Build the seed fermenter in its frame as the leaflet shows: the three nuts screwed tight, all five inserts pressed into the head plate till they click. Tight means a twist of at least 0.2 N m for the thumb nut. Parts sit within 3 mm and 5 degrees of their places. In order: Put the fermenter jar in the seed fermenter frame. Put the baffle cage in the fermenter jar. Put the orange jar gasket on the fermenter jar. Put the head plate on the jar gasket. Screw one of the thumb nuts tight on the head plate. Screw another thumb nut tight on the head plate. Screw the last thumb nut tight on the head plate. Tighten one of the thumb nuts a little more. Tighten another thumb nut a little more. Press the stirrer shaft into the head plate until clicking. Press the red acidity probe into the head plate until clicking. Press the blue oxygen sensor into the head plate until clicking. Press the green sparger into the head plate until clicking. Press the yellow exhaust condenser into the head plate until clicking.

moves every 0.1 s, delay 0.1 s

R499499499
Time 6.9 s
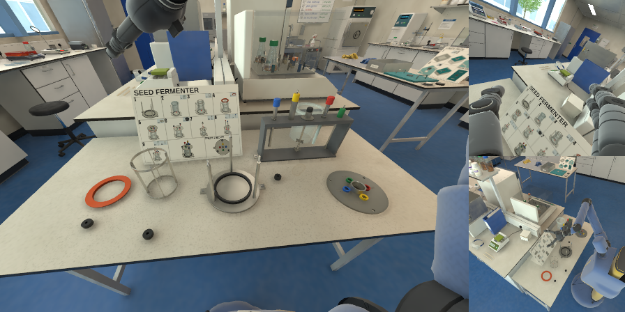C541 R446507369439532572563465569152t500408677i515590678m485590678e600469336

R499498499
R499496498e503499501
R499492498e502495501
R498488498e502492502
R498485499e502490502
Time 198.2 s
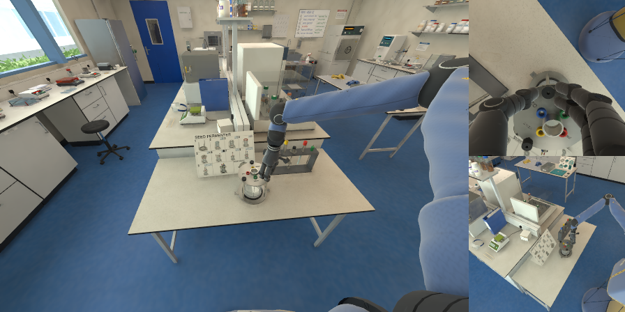C541 R545662395500600500450500414028t500473677i515524678m485525678e633533351

R499499499500449500500e496492501
R498498499500449500500
R498497499500450500500
R498498498500450500500e494491501
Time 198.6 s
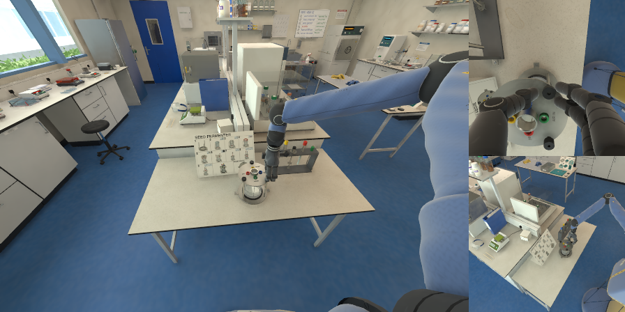C541 R545663395500600500521500402028t500473677i515524678m485525678e631529351

R498498499500449500500
R498498499500449500500
R499499498500449500500e495491501
R499499498501449500500
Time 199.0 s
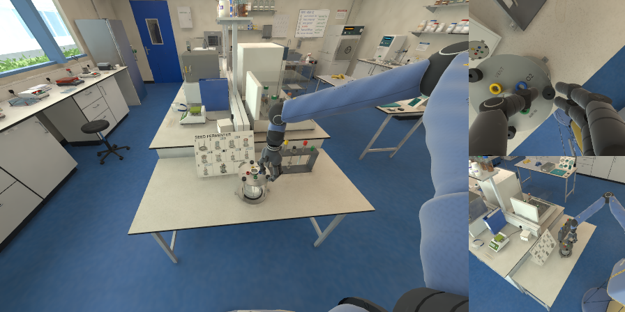C541 R545662395500600499582500442028t500473677i515524678m485525678e629524352

R498498498501450500500
R499498497500450500500e494490500
R499498498500449500500
R499498498500449500500
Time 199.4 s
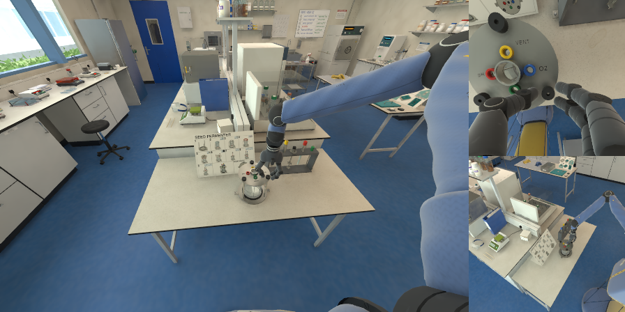C541 R545662395500600500599500512028t500473677i515524678m485525678e626519351

R499499498500449500500e493490501
R500498498500450500500
R500498498500450500500
R500499498500457500500
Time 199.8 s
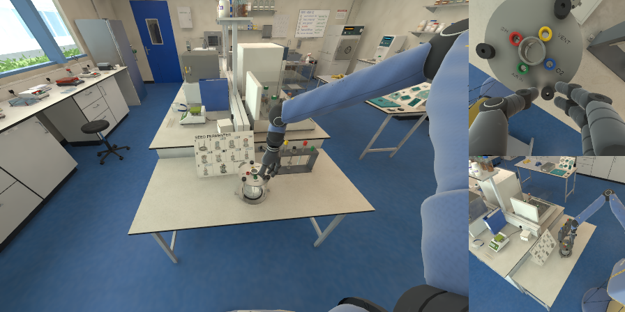C541 R545663394500600500566500575028t500473677i515524678m485525678e623514351

R499498499500475500500
hold
hold
R500500498500504500500t500502500i500498500m500498500
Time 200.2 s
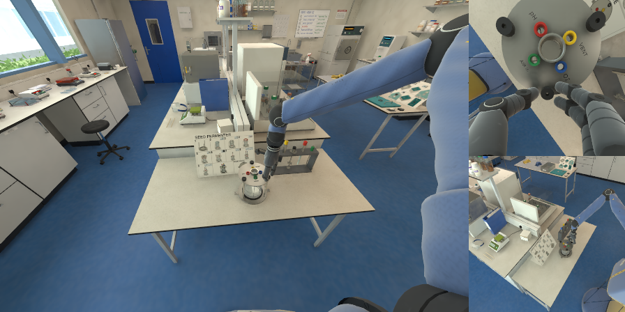C541 R545663394500600500547500588028t500473677i515524678m485525678e623513351

R500500497500507500500t500505500i500496500m500496500e507511500
R500500497500508500500e509516500
R500500498500508500500t500505500i500496500m500496500e510517500
R500500498500510500500t500505500i500496500m500496500e511521500
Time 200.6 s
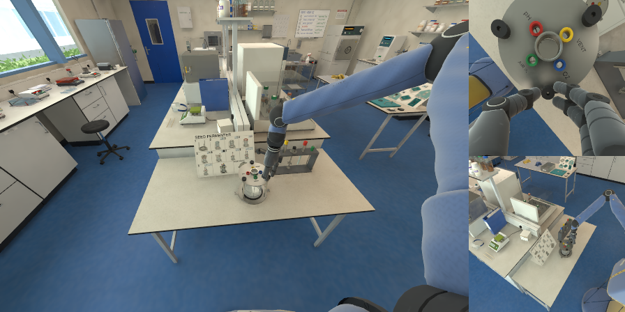C541 R545663394500600500556500583020t500478677i515521678m485521678e626517351

R498499499500515500500t500499500i500496500m500496500e513524500
R498499499500529499500t500499500i500496501m500496501
R498499499500542499500i500501500m500496500
R497499499500549500500m500495500
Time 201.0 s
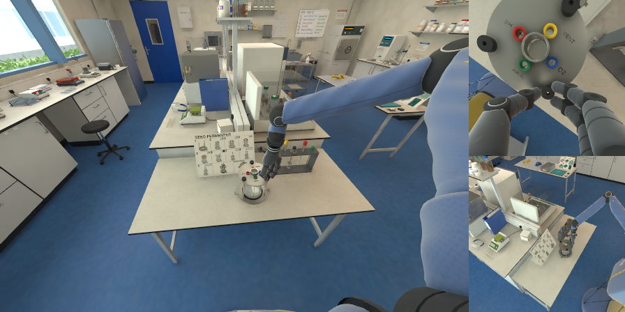C541 R545663394500600499584500554016t500478677i515517678m485517678e629525351

R498499498501551500500t500508497i500494498m500495498
R498499499501551500500t500518493i500485495m500488495e505512500
R497499499500550500500t500525488i500479492m500481491
R497498499500551500500
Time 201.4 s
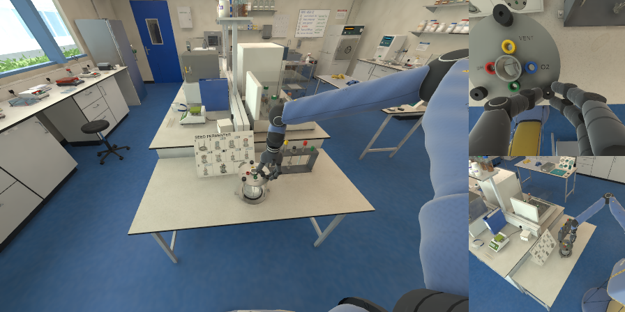C541 R544663394500600500599500484011t500482676i515517678m485515678e631530351

R498498500500551500500t500523489i500479492m500481492e504511500
R498498500500551500500m500482492
R498498500500550500500
R498498500500550500500e503510500
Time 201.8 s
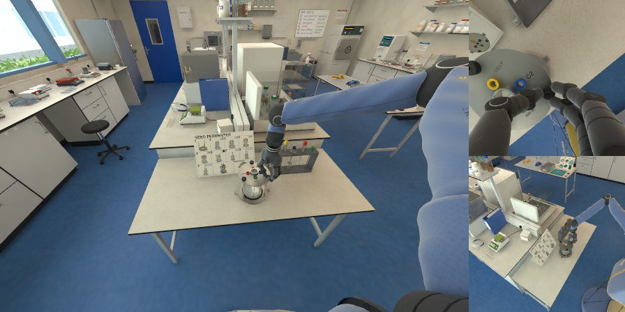C541 R544663394500600500562500422011t500482675i515517678m485515677e633534351

R498498500501549500500e500501500
R498498499501547500500
R498498499500547500500e504506499
R499498500500549500500
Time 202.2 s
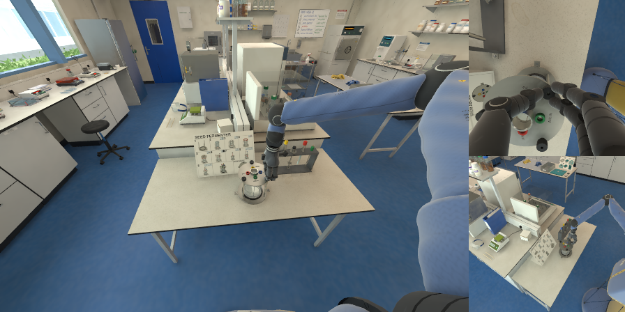C541 R545663395500600500497500400011t500482675i515516678m485514677e633535351

R499498500500551500500e504509499
R499498499501551500500
R499498499501551500500
R499498499501551500500e506510498
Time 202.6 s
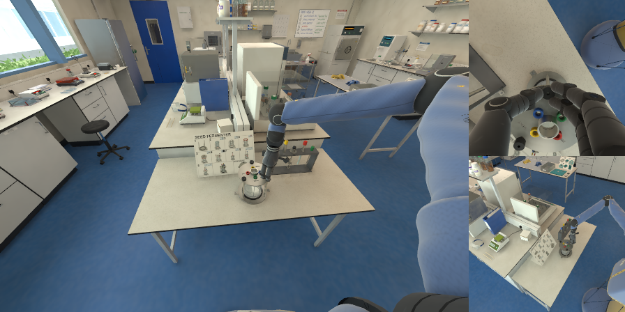C541 R545663395500600500430500428011t500482676i515516678m485514677e635539351

R499498499500549500500
R498498499500540500500
R498498499501530500500e502503499
R498498499501524500500e498491500
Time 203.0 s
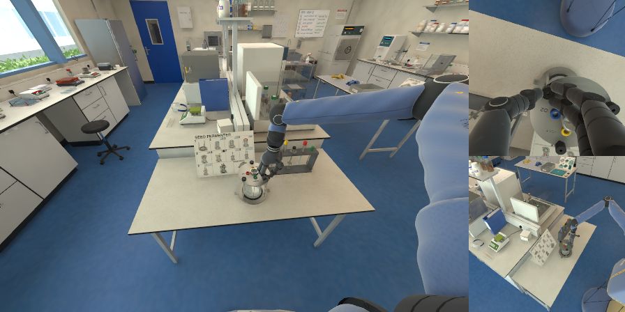C541 R546663395500600499403500475011t500482676i515516678m485514677e636542351

R498498500500523500500e498488500
R498498500500523500500
R499498499501524500500i500480491m500484493
R499498499501524500500
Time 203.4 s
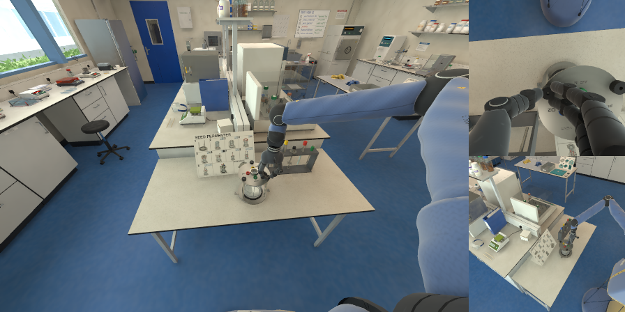C541 R546663395500600500401500513011t500482676i515516678m485514677e636540351

R499498499500523500500e500503500
R498498499500523500500
R498498499501524500500
R499498499501524500500
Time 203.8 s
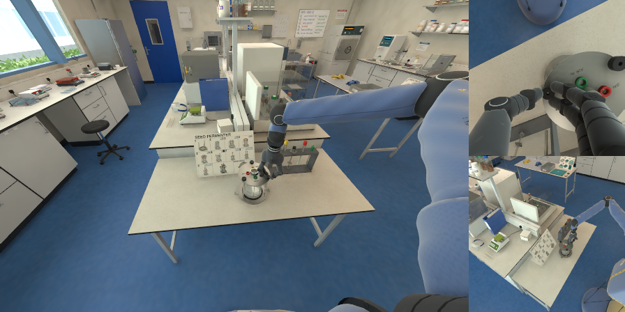C541 R546663394500600500411500546011t500482676i515516678m485514677e636541350

R499498499500524500500
R499498499500524500500e500502500
R498498499500523500500e499494500
R498498499500523500500
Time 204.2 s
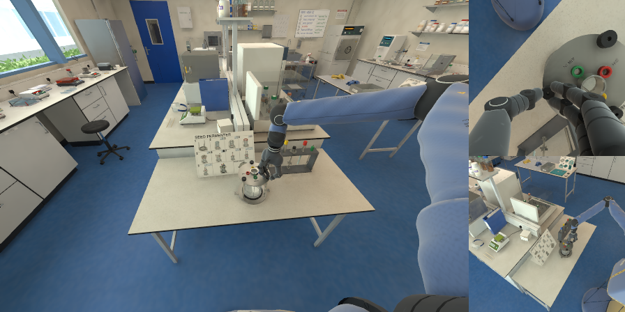C541 R546663394500600500431500573011t500482676i515516678m485514677e636541350

R498498499500524500500
R499498499500524500500
R499498499501524500500e502503499
R498498498501524499500
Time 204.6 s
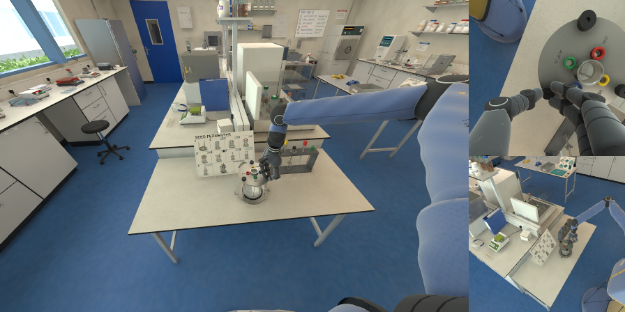C541 R546663394499600500460500592011t500481676i515516678m485514677e637542350

R498498498500524499500
R498498499500524500500
R498498499500522500500
R499498499500514500500
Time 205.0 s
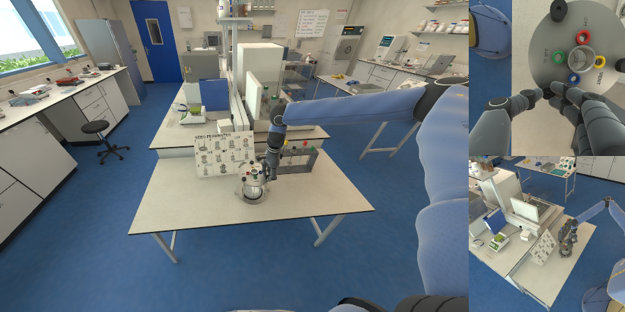C541 R546664394500600500492500600011t500482676i515516678m485514677e637544350

R499498499500506500500
hold
hold
R498497499500498500500t500518492i500484493m500488495e499496500
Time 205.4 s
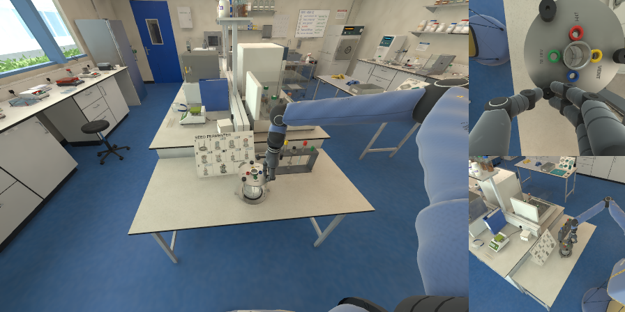C541 R546664394500600500497500600011t500482676i515516678m485514677e637544350

R497496499500495500500t500506498i500494498m500496499e499495500
R497495499500493500500t500499500i500501500m500501500e500499500
R497495499500492500500t500498500i500502500m500502500
R498496499500490500500t500497500i500503500m500503500
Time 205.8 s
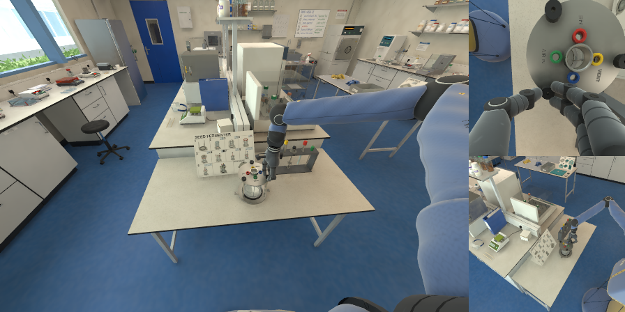C541 R545663394500600500487500599015t500479676i515517678m485516678e637543350

R498498498500485500500t500497500i500504500m500504500
R499499498500473500500t500495500i500507500m500508500e499497500
R500499499500461500500t500497500
R501498500500454500500
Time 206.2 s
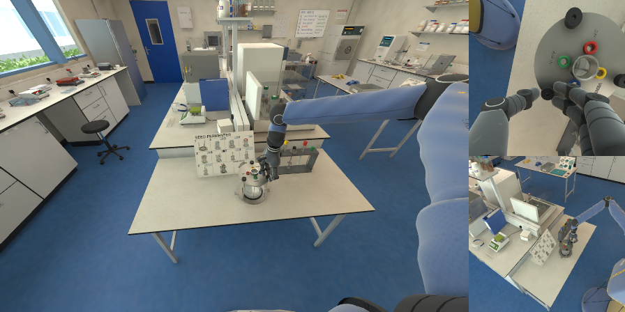C541 R545663394500600500452500588026t500474676i515523678m485523678e636541350

R501498499500453500500e500493499
R500498499500453500500
R499498500500453500500
R499499500500453500500t500499500e497493501
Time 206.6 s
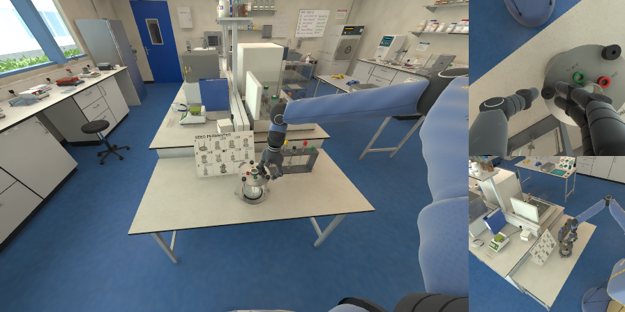C541 R546662394500600499407500538028t500474676i515525678m485525678e636538350

R499498500501453500500
R499498500501454500500
R500499499500457500500e496495501
R500499499500472499500
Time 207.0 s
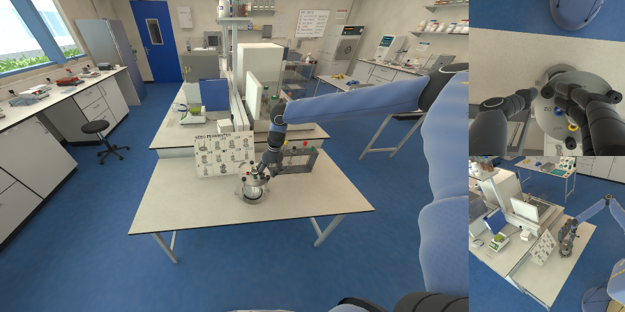C541 R546663395500600500404500473029t500473676i515525678m485525678e634535350

R499498499
hold
R499498499500500500500
hold
hold
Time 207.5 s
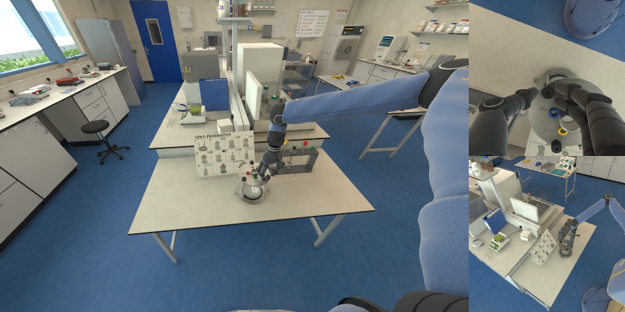C541 R546662395500600500407500463029t500473676i515525678m485525678e634534351

R499500499500502500500t500504500i500496500m500496500
R498501499500503500500t500505500m500495500
R498501499500504500500i500495500m500495500
R499499500500504500500t500505500i500495500m500495500
